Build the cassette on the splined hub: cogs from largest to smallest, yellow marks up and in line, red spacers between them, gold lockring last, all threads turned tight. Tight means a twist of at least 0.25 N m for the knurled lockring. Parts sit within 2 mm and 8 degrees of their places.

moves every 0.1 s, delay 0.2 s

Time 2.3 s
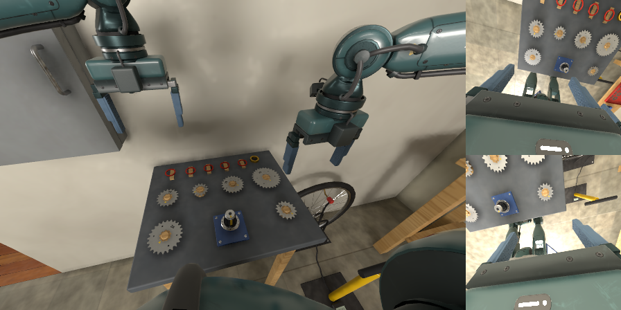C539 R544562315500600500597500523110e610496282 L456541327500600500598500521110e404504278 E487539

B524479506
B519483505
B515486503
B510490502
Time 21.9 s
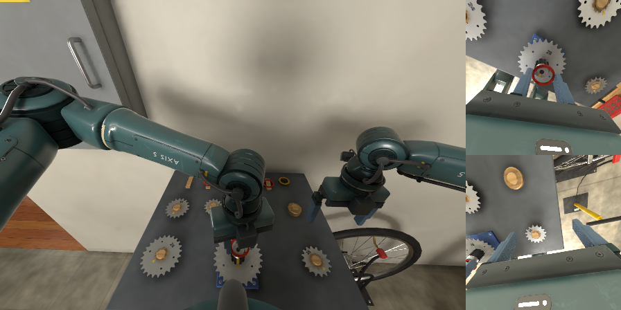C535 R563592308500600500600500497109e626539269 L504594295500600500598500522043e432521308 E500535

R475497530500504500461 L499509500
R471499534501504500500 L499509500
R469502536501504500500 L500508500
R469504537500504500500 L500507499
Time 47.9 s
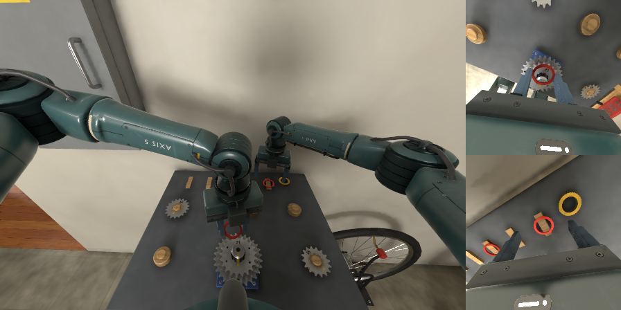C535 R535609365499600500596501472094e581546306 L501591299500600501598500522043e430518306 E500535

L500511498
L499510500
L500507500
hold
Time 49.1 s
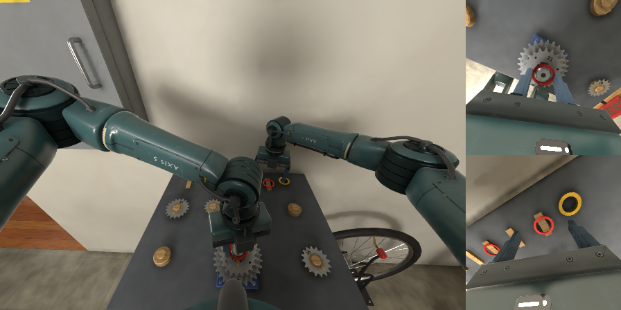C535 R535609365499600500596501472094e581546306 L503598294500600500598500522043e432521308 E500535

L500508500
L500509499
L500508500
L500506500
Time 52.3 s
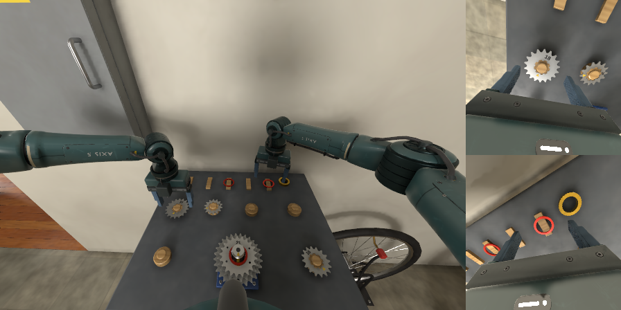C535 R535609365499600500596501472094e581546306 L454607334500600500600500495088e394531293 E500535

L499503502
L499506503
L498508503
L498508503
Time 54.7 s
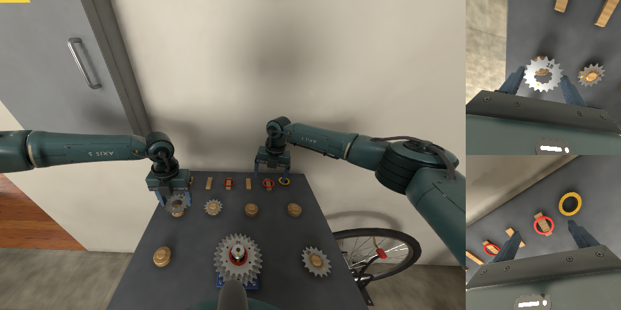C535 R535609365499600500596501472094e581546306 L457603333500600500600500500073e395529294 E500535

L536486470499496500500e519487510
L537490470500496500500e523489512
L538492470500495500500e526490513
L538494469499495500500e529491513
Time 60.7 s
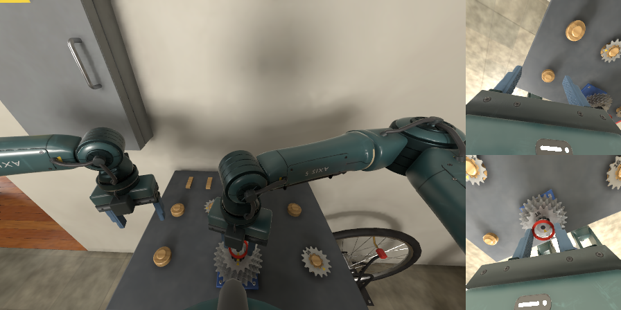C535 R503595293500600500596500472043e577537308 L443592310500600500598500521083e378526274 E500535

hold
R500502500
R500505500
R500507500
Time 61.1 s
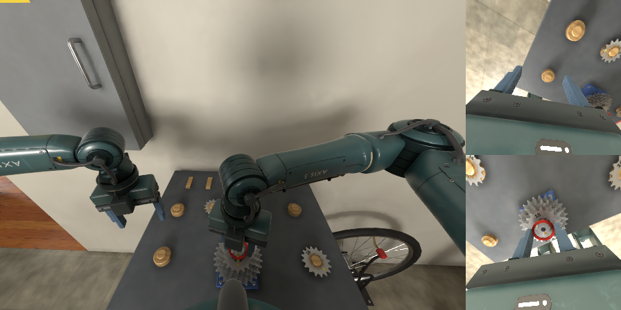C535 R503596293500600501596500472043e577537308 L443592310500600500598500521083e378526274 E500535

R500507500
R500507500
R500507500
R500507500
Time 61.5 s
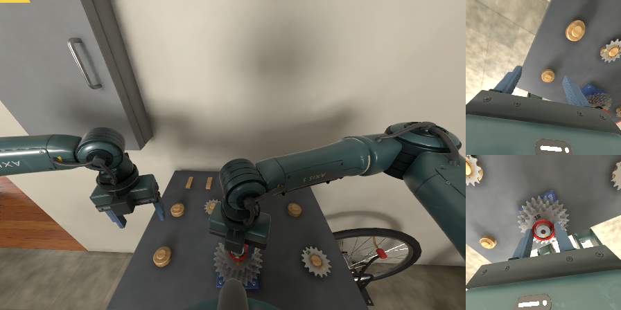C535 R503599293500600500596500472043e577539308 L443592310500600500598500521083e378526274 E500535

R500507500
R500505500
hold
hold
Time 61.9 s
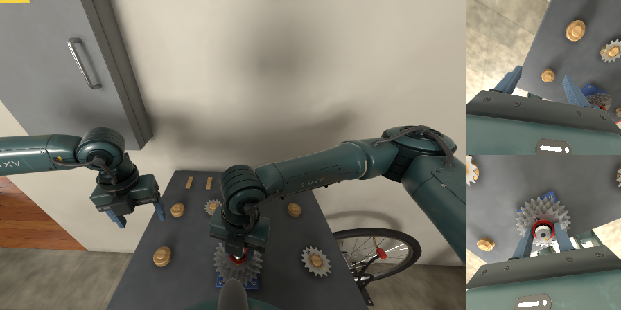C535 R503602293500600500596500472043e577540308 L443592310500600500598500521083e378526274 E500535

R500500500500500500537 L507498508500500500474
R500499500 L514495517
L521495525
R500498500500499500500 L526498530
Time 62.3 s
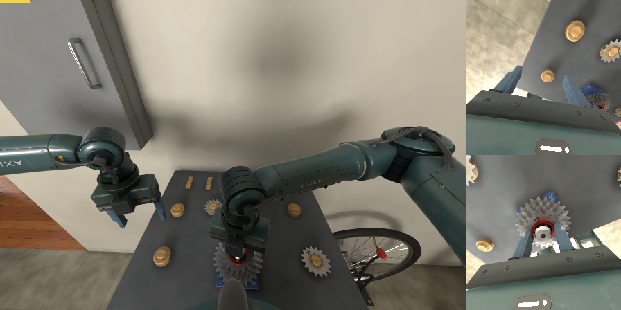C535 R503602293500600500596500472050e577540308 L445591312500600500598500521075e381525278 E500535

R500490500500496500500 L530500534
R502483500500493500500 L533501537e535496532
R515482500500490500500 L533504538e539497531
R530486500500489501500 L533505538
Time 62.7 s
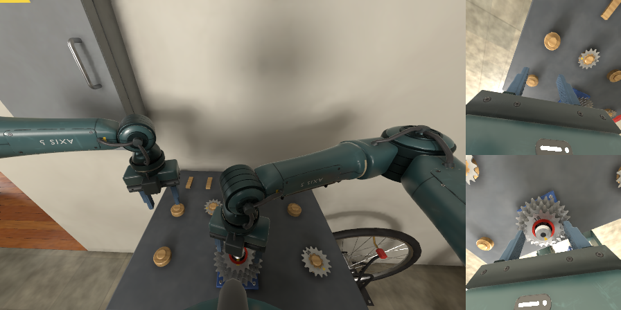C535 R503599293500600501597500476080e577538308 L457590325500600500598500521057e394523291 E500535

R541493501500488501500 L533507537
R546500500499488500500e549497477 L533508537
R548505500499488499500e547500473 L532510537
R548507501500488499500 L531512537501500500500
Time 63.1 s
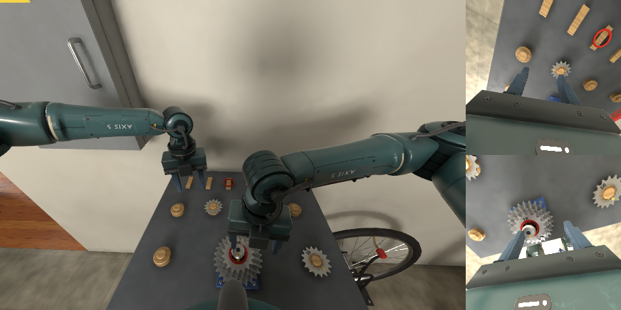C535 R517595294499600501600501493080e595536300 L471593341500600499598500521057e411525303 E500535

R547510501500487500500 L531515537
R546513500500487500500 L530518536
R542516500500488500500 L527521533
R537519500500488499500 L523523528
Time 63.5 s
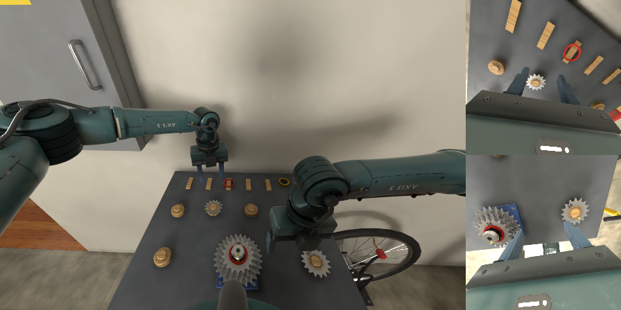C535 R537599294499600500599501511080e615540285 L485599357500600499598500521057e432533310 E500535

R528519501500488499500 L517523520
R518517500500490500500 L510520513
R509510500500494500500 L504512507
L501504503
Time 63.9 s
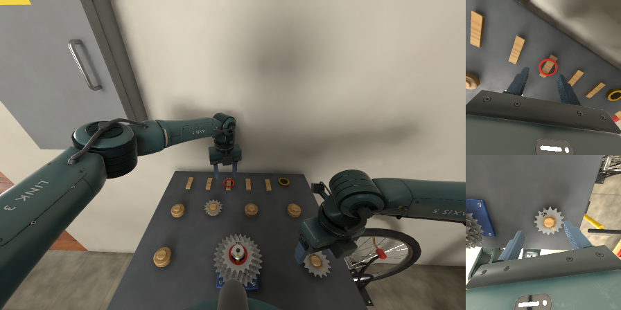C535 R551607294499600500596501528080e624543272 L494608367500600499598500522057e448542311 E500535

hold
hold
R499505501
R499511501
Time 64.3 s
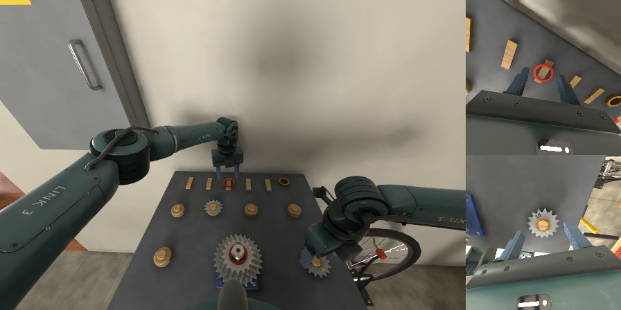C535 R553608294500600500595501532080e624544271 L495610369500600500598500522057e449543311 E500535

R500514500
R500513500
R500509500
R500505500
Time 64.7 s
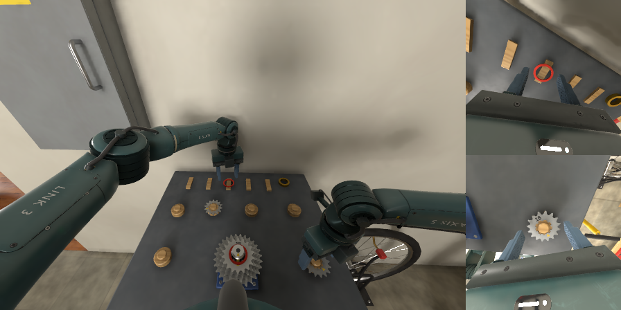C535 R552613294499600500595501532080e624546272 L495610369500600500598500522057e449543311 E500535

R500503500
R500501500
hold
hold
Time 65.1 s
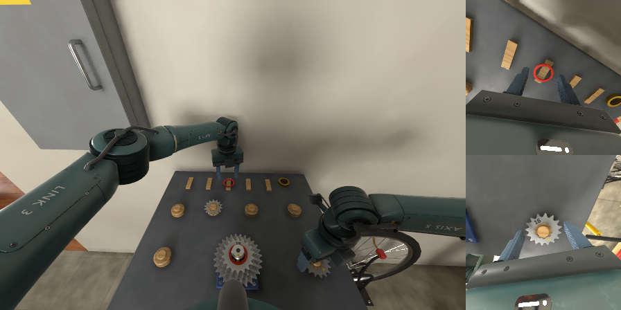C535 R552615294499600500595501532080e623546272 L495610369500600500598500522057e449543311 E500535

R500500500501500500471
hold
hold
hold
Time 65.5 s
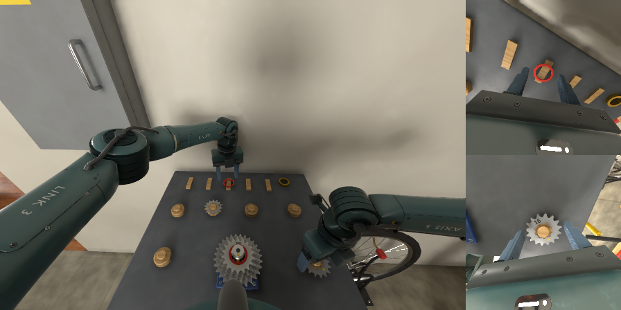C535 R552615294499600501595500532070e624546272 L495610369500600500598500522057e449543311 E500535

hold
hold
R500494500500503500500
R499482500499507500500
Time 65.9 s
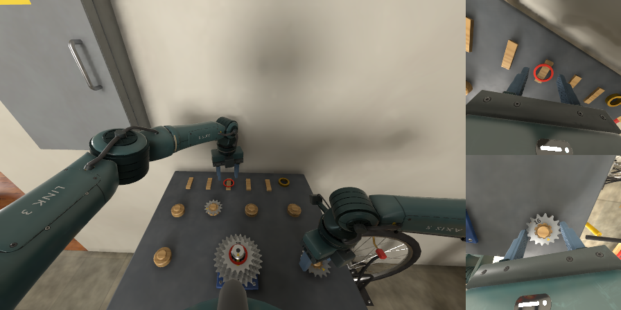C535 R552615294499600501595500532065e624546272 L495610369500600500598500522057e449543311 E500535

R492472500499510500500
R480467500500513500500e489485520
R467468500500514500500e477483533 Le500501501
R456473500500514500500
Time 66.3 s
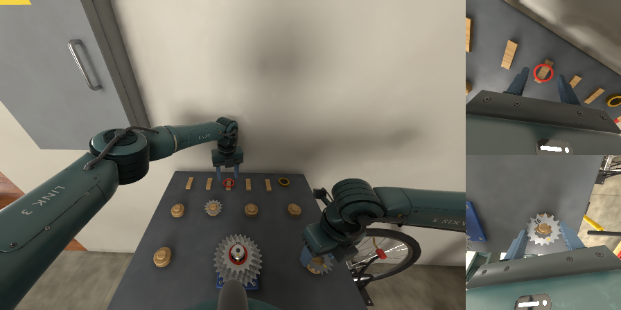C535 R550606294499600500598501520065e621542276 L495610369500600500598500522057e449543311 E500535

R448480499499514500500
R445486499500515500500
R444491499500515500500
R444495499500515501500e444492532
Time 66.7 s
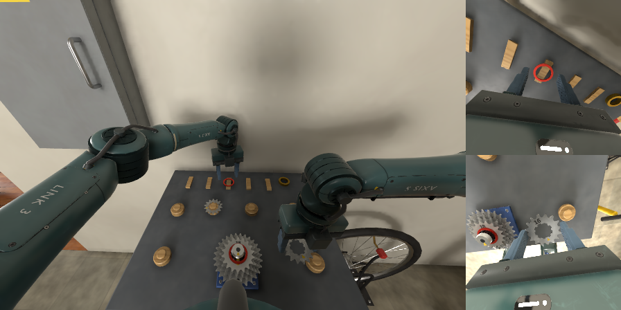C535 R531595294500600500600500499065e603536295 L495609369500600500598500522057e449542311 E500535

R449498499500514501500e447493524
R458501499500513501500e457498516
R472505500500510501500e471502509
R488509500e486506504
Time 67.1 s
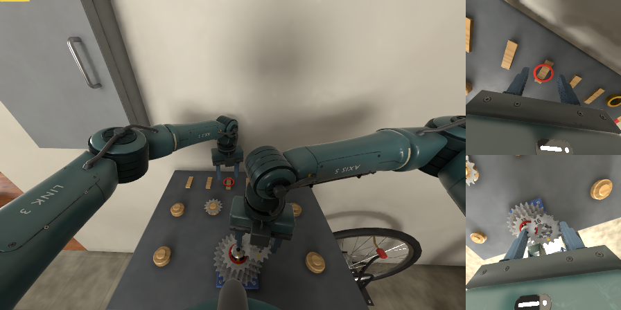C535 R508593293500600500598500478065e580534306 L495609369500600500598500522057e449542311 E500535

R498509500
R501506500500500500500
hold
hold
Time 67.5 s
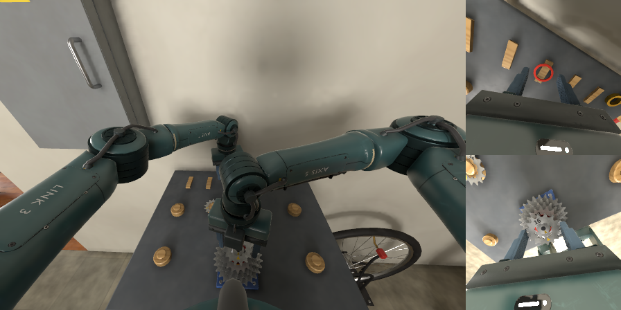C535 R503596293499600500596501472065e577536308 L495610369500600500598500522057e449542311 E500535

hold
R500502500 L501502499
R499505500 L502504497
R499507500 L502506496
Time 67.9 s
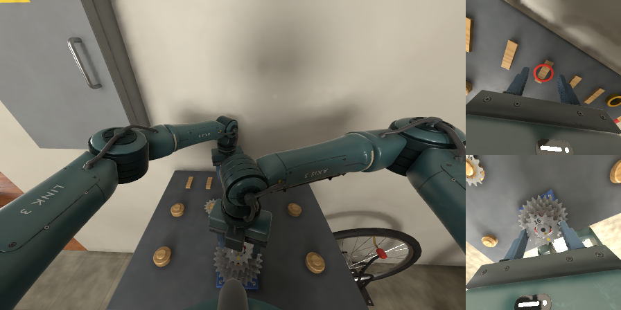C535 R503597293500600500596500471065e577536308 L495610369500600500598500522057e449542311 E500535

R500507500 L501506497
R500507500 L501509498
R500507500 L500511499
R500506500 L500509500
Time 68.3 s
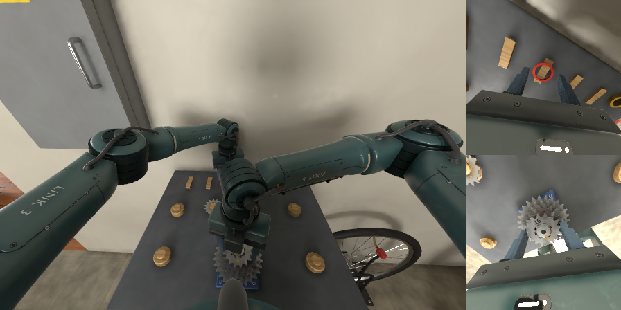C535 R503599293500600500596500471065e577538308 L496612367500600500598500522057e449543311 E500535

R500505500 L500505500
L500503500
L500501500
hold
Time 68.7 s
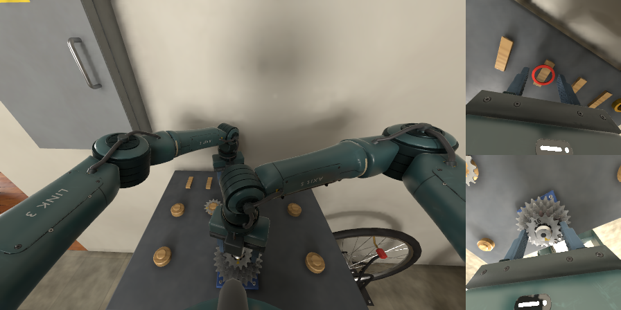C535 R503602293500600500596500471065e577539308 L496615367500600500598500522057e449545311 E500535

hold
R500500500500500500510 L500500500500499500472
hold
L500500500
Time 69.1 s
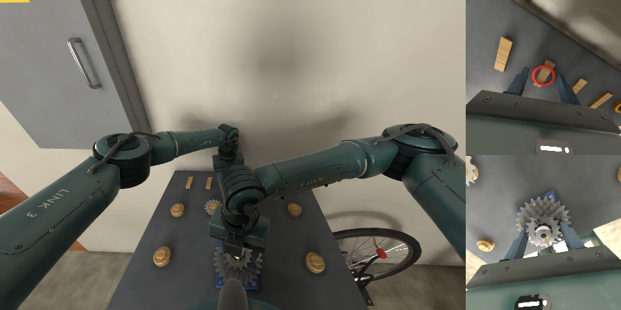C535 R503602293500600500596500471066e577539308 L496616367500600500598500522055e449545310 E500535

hold
hold
hold
R500494500 L500494500
